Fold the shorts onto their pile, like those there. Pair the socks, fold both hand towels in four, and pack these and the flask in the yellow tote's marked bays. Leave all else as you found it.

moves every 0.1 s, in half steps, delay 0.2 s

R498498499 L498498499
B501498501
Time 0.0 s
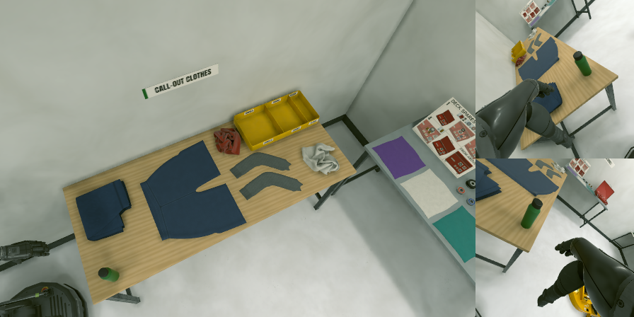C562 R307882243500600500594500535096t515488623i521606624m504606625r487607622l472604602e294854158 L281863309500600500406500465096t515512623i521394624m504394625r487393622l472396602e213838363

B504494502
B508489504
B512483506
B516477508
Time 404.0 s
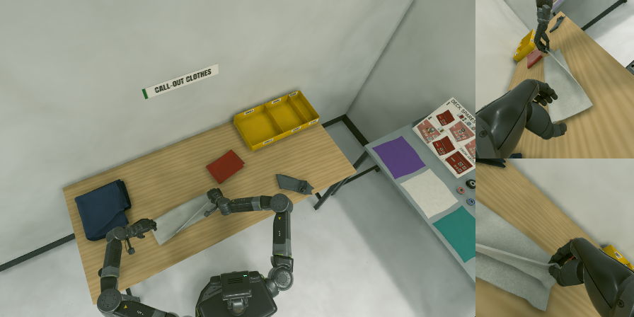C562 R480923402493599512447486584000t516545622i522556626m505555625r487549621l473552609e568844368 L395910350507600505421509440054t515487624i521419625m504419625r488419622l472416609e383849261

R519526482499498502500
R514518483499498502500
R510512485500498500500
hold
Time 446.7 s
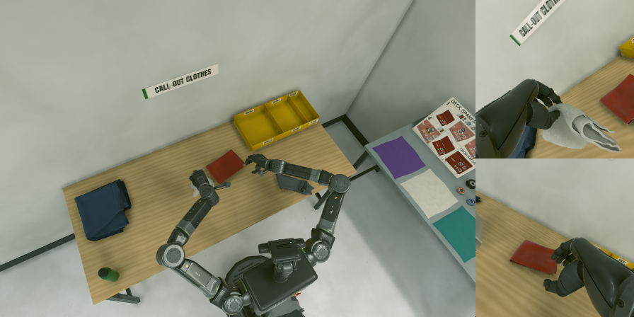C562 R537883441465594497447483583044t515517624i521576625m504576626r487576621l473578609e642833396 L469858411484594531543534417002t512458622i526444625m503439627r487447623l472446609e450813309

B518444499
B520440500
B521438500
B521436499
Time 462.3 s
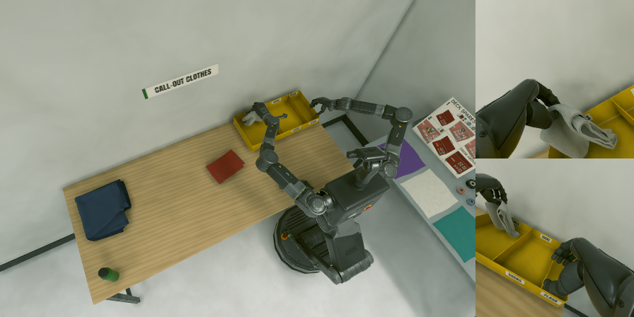C562 R638883541465594497448483584044t515517624i521576625m504576626r487576621l473578609e741833492 L549889543474583550538556427002t510457622i521442626m503438628r487447622l472447609e550843426

L514528468489500495500
L513528470490500493500
L514530471487500494500
L514532471486500493500
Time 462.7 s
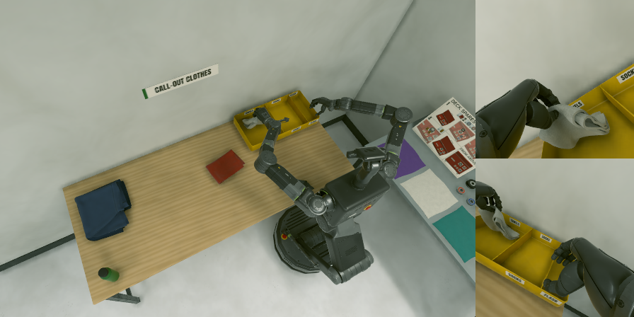C562 R638883541465594497448483584044t515517624i521576625m504576626r487576621l473578609e741833493 L552897535478588543540548422002t510457622i521443626m503438628r487448622l472447609e549842424

L513530470486500493500
L513532470486500493500e498498496
L513532473487500494500e502496501
L513532473486500493500
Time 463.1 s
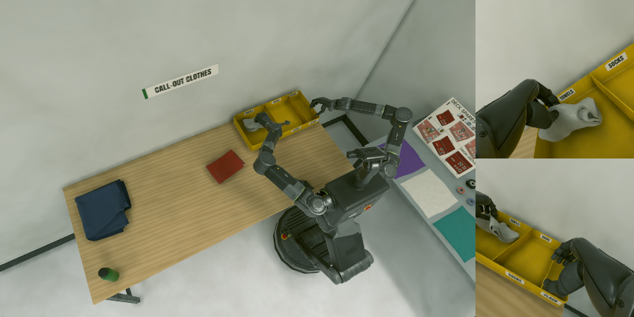C562 R638883541465594497448483584044t515517624i521576625m504576626r487576621l473578609e741833492 L555904529483593533542538418002t510457622i521443626m503438627r487448622l472447609e548842423

L512532474486500493500
L511532476484500492500
L511536476481500489500t510466481
L510536478479500488500
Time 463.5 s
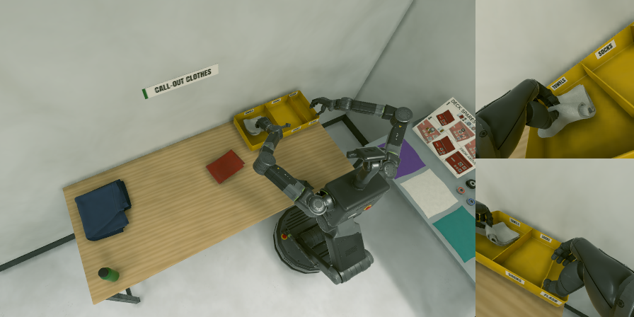C562 R638883541465594497448483584044t515517624i521576625m504576626r487576621l473578609e741833492 L558912524488597523544526414002t510457622i521443626m503438627r487448622l472447609e548842423

L511536481477500487500
L508534484479500488500
L506530484481500489500e511504512
L504522486484500492500
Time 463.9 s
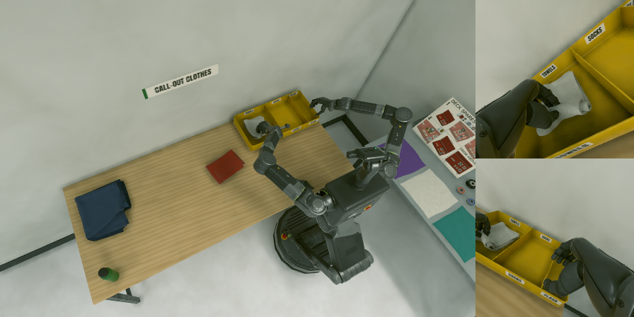C562 R638883541465594497448483584044t515517624i521576625m504576626r487576621l473578609e741833492 L560920520497600508546508412002t510458623i521443626m503439627r487448622l472447609e549844424

L504514491489500495500
L503510492492500497500
L501502496
hold
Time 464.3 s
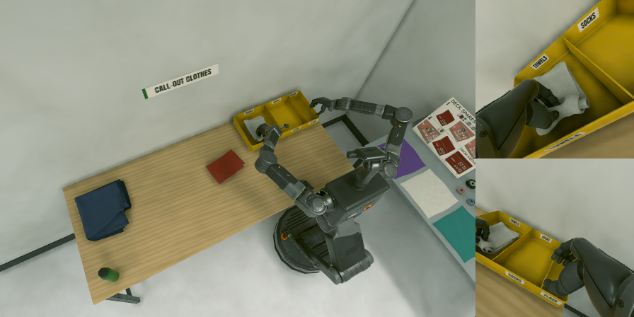C562 R638883541465594497448483584044t515517624i521576625m504576626r487576621l473578609e741833492 L561923518500600500546500411002t510458623i521444626m503439627r487448622l472447609e550845426

hold
L501500496498500499500t510468483i498520491m502515493
L501504496497500498500t507482492i499512495m502510495r500498500l500497500
L501504496495500497500t505500500i498501499m501504498r500494500l500495500
L501502496495500497500t504506502i497499500m500503498r500494499l500494500
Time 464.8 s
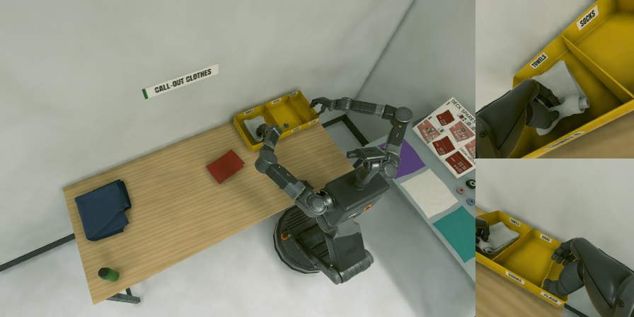C562 R638883541465594497448483584044t515517624i521576625m504576626r487576621l473578609e741833492 L561924518501600499546498411002t511459623i525444626m504439627r487447622l472447609e550845426

L499500497497500498500t505509502i497495500m500500498r500491499l500492500
Lt505505501i498498499m500502498r500496500l500495500
Lt504507500i498494499m500497499r500495500l500494500
Lt502506499i500496500m500497500
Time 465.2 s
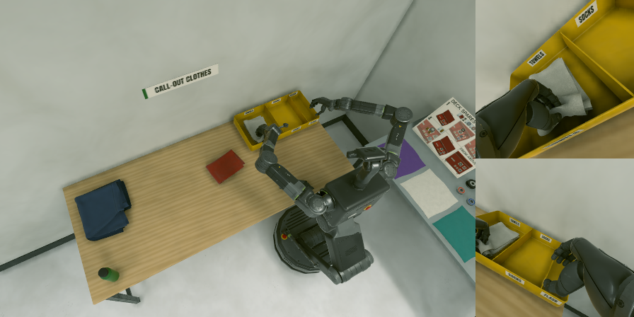C562 R638883541465594497448483584044t515517624i521576625m504576626r487576621l473578609e741833492 L562925518502600496546495411014t515468625i521439625m504440625r487438621l472438609e551846427

L501498496t500503499i501498500
Lt498501499i501498500m500497500r500497500l500497500
Lt498500500m500497500
Lt499502500i500496500m500496500r500496500l500496500
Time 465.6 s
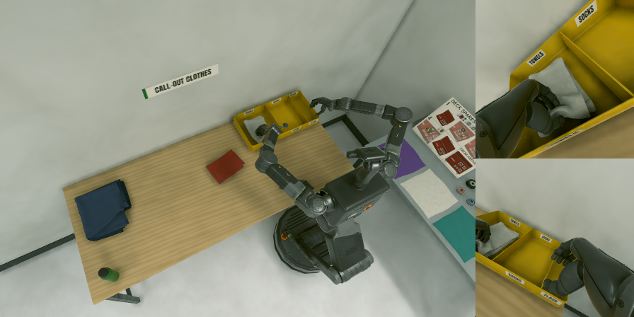C562 R638883541465594497448483584044t515517624i521576625m504576626r487576621l473578609e741833492 L562925517502600496546495411022t516473624i521436625m504436625r487435621l472434609e551846426

hold
Lt500503500i500497500m500497500r500497500l500496500
Li500497500m500497500r500497500l500497500
hold
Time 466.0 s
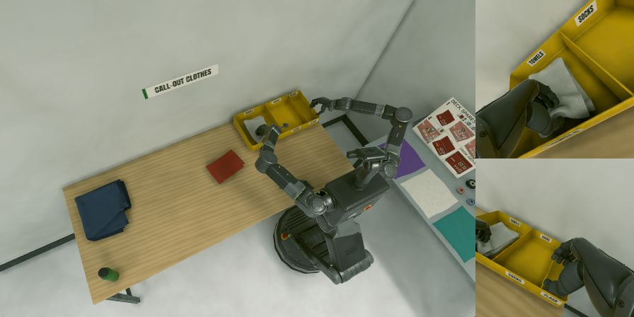C562 R638883541465594497448483584044t515517624i521576625m504576626r487576621l473578609e741833492 L562925517502600496546495411028t515475624i521432625m504432625r487431621l472430609e551846426

hold
hold
L501488498
L500476500
L498462499
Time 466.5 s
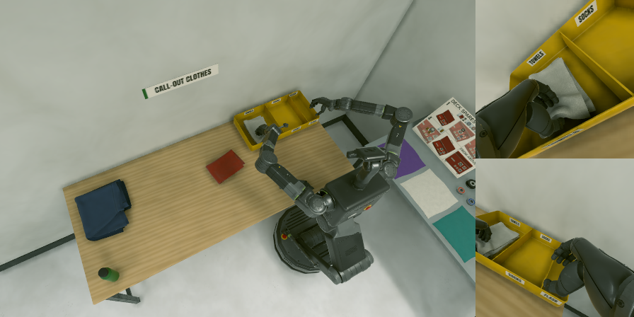C562 R638883541465594497448483584044t515517624i521576625m504576626r487576621l473578609e741833492 L562924518502600496546495411032t515476624i521429625m504430625r487429621l472428609e551845426

L498456496t500502500i500499500m500499500r500499500l501498500
L498446496501504498500e496474492
L498440496504506498500t500503500i500498500m500497500r500498500l500497500e493468486
L496436492507508497500
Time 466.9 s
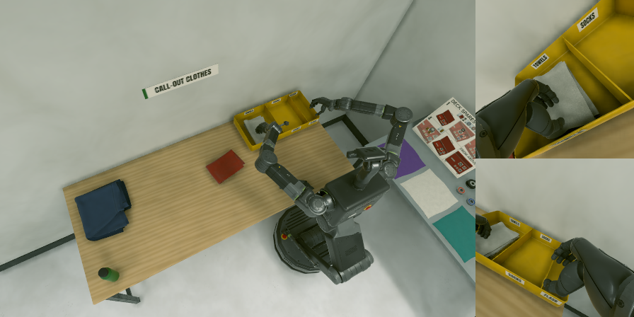C562 R638883541465594497448483584044t515517624i521576625m504576626r487576621l473578609e741833492 L562917518502600496546495411033t515477624i521429625m504429625r487428621l473427609e550841425

L496438488507508497500t500503500i500497500m500497500r500497500l500497500
L494446484507508497500
L491456484507510497500t500502500i500498500m500498500r500498500l500498500
L485466483506510494500
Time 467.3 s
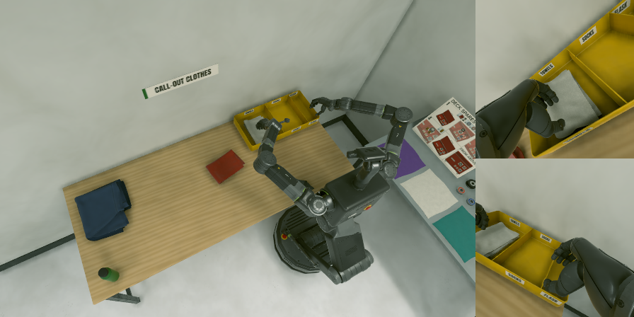C562 R638883540465594497448483584044t515517624i521576625m504576626r487576621l473578609e741833492 L561904516504600500540499409039t515480624i521426625m504426625r487426621l473423609e546835419

L478474478506510492500t500502500i500498500m500498500r500498500l500499500
L470480473507510490500i500499500m500499500l500499500
L464482467507512490500t500502500i500498500m500498500l500498500e469504453
L455484463506512492500m500499500
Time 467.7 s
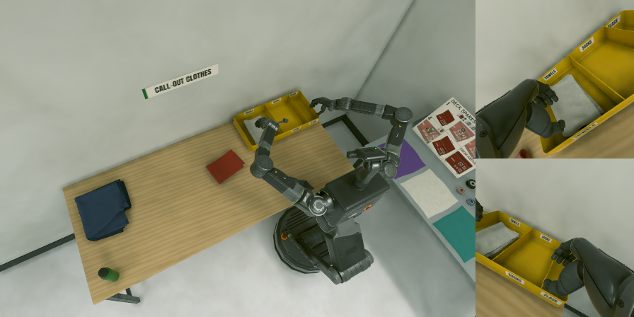C562 R638883541465594497448483584044t515517624i521576625m504576626r487576621l473578609e741833493 L557897512509599505533502405043t515482624i521424625m504424625r487423621l472422609e540835411

L452486461506510492500t500502500m500499500r500499500l500498500
L450488460506510492500i500499500
L452492461504510493500m500499500r500498500
L457496467504506493500
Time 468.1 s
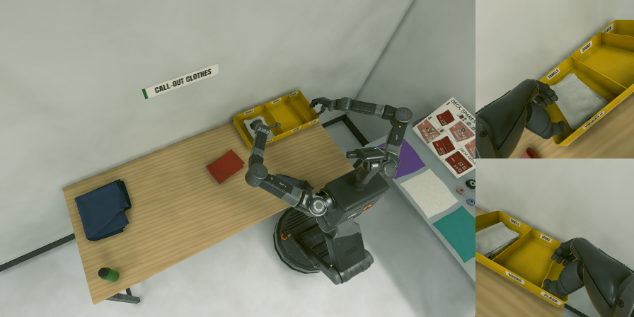C562 R638883540465594497448483584044t515517624i521576625m504576626r487576621l473578609e741833493 L547894504516598508525504403047t515484624i521423625m504423625r487422621l472419609e534838399

L469498475503504495500
L484498484
L496498495500502500500
hold
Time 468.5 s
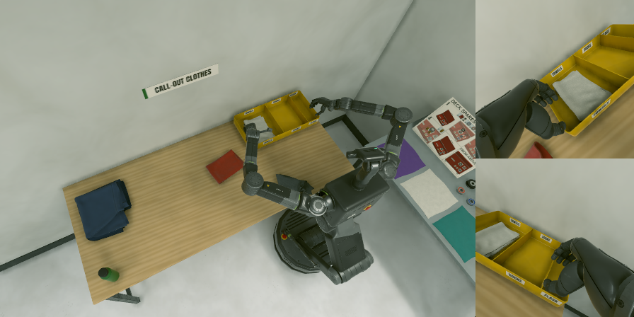C562 R638883540465594497448483584044t515517624i521576625m504576626r487576621l473578609e741833493 L540894499519598510522506403047t514484624i521422625m504422625r487421621l472419609e531841392

hold
hold
hold
L501496498
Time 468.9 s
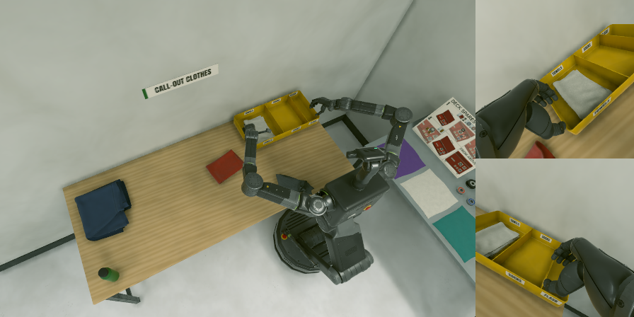C562 R638883540465594497448483584044t515517624i521576625m504576626r487576621l473578609e741833493 L540894499519598510521505402047t515484624i521422625m504422625r487421621l472419609e531841393

L503496499
hold
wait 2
L502498494502506501500
L499500490502512501500t500501500i500499500m500499500l500499500
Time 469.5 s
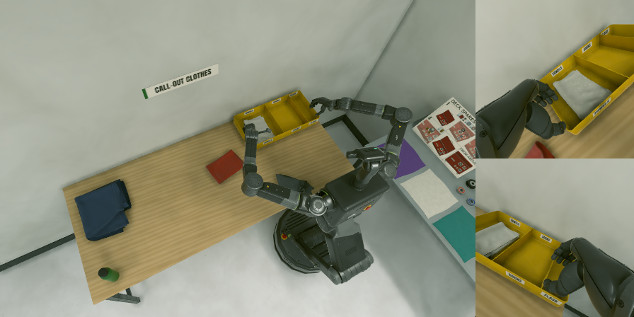C562 R638883540465594497448483584044t515517624i521576625m504576626r487576621l473578609e741833493 L540894499519598510521506402047t515484624i521422625m504422625r487421621l472419609e531841393

L498502484502518504500e497504491
L498504482502524504500i500499500m500499500r500499500
L497504479504528505500i500499500
L497508476504530505500t501501500i500499500m500499500l500499500
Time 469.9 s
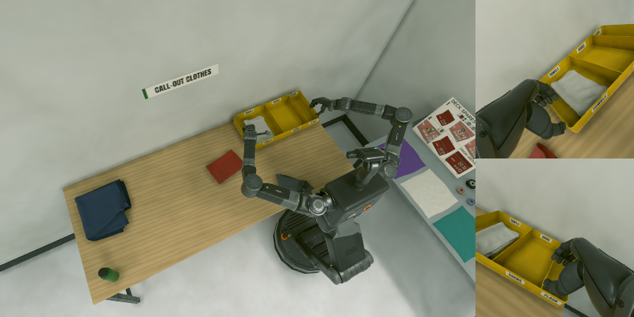C562 R638883540465594497448483584044t515517624i521576625m504576626r487576621l473578609e741833493 L540895497518598508506508400049t514485624i521421625m504421625r487420621l472419609e531843391

L497506476504532505500
L498504477504532505500t500502500i500499500m500499500r500499500l500499500
L498504477504532505500
L498504477504532505500i500499500m500499500r500498500l500499500
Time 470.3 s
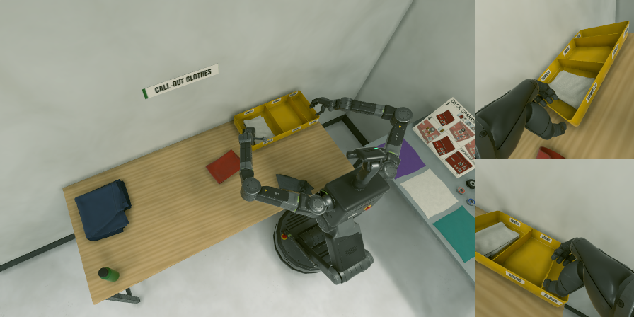C562 R638883540465594497448483584044t515517624i521576625m504576626r487576621l473578609e741833493 L539897492516598507482510402051t515486624i521420625m504420625r487420621l472417609e529847388

L498504477504532505500i500499500
L497506479504532505500t500501500i500498500m500499500l500499500
L498506477502532504500i500499500
L498506477502532504500t500501500i500499500m500499500l500499500
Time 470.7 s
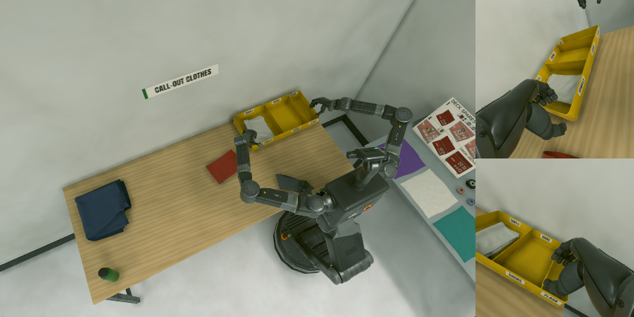C562 R638883540465594497448483584044t515517624i521576625m504576626r487576621l473578609e741833493 L538898487514599507459512409054t515487624i521419625m504419625r487418621l472416609e529851387

L498506477504530505500e501504503
L498504477504530505500t500501500i500499500m500499500r500499500l500499500
L498504477503532507500m500499500
L498506477503532507500t500501500i500499500m500499500r500498500
